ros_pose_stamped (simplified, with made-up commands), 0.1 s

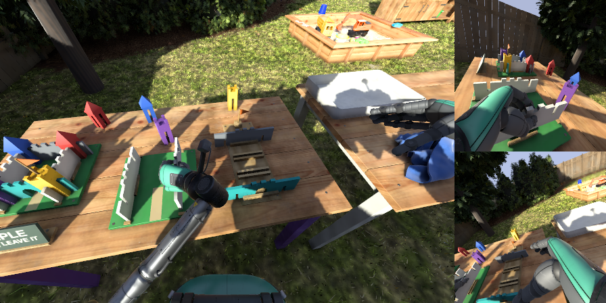R 417 -337 300, 14 81 -57, 98 -18 -1, 96, tips 15 -12 123, 21 106 124, 4 106 125, -13 107 122, -28 104 102. L 479 161 90, 76 13 -64, 8 -99 -11, 3, tips 17 -40 123, 22 -60 123, 4 -57 121, -12 -68 122, -28 -70 110. Base. Head 0 41. Camera 147 0 550, 64 0 -77, 0 -100 0
right_pose: {position: {x: 0.4165, y: -0.3369, z: 0.2999}, orientation: {x: -0.681, y: -0.568, z: -0.352, w: 0.299}}
right_gripper: {position: 0.0960}
right_thumb: {thumb_x: 0.0150, thumb_y: -0.0120, thumb_z: 0.1231}
right_index: {index_x: 0.0211, index_y: 0.1057, index_z: 0.1242}
right_middle: {middle_x: 0.0040, middle_y: 0.1063, middle_z: 0.1253}
right_ring: {ring_x: -0.0125, ring_y: 0.1067, ring_z: 0.1216}
right_little: {little_x: -0.0281, little_y: 0.1044, little_z: 0.1022}
left_pose: {position: {x: 0.4786, y: 0.1613, z: 0.0904}, orientation: {x: -0.905, y: -0.011, z: -0.420, w: 0.068}}
left_gripper: {position: 0.0029}
left_thumb: {thumb_x: 0.0169, thumb_y: -0.0404, thumb_z: 0.1225}
left_index: {index_x: 0.0220, index_y: -0.0596, index_z: 0.1233}
left_middle: {middle_x: 0.0036, middle_y: -0.0570, middle_z: 0.1213}
left_ring: {ring_x: -0.0124, ring_y: -0.0679, ring_z: 0.1216}
left_little: {little_x: -0.0276, little_y: -0.0704, little_z: 0.1096}
base: {forward: 0.0000, left: 0.0000, turn_left: 0.000}
head: {pan: -0.001, tilt: 0.723}

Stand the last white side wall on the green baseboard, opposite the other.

right_pose: {position: {x: 0.4164, y: -0.3366, z: 0.3000}, orientation: {x: -0.681, y: -0.568, z: -0.352, w: 0.299}}
right_thumb: {thumb_x: 0.0149, thumb_y: -0.0120, thumb_z: 0.1231}
left_pose: {position: {x: 0.4780, y: 0.1612, z: 0.0835}, orientation: {x: -0.899, y: -0.006, z: -0.432, w: 0.070}}
left_gripper: {position: 0.0000}
left_thumb: {thumb_x: 0.0198, thumb_y: -0.0630, thumb_z: 0.1110}
left_index: {index_x: 0.0209, index_y: -0.0478, index_z: 0.1185}
left_middle: {middle_x: 0.0047, middle_y: -0.0477, middle_z: 0.1162}
left_ring: {ring_x: -0.0125, ring_y: -0.0682, ring_z: 0.1217}
left_little: {little_x: -0.0275, little_y: -0.0707, little_z: 0.1096}
base: {forward: 0.0000, left: 0.0001, turn_left: 0.000}
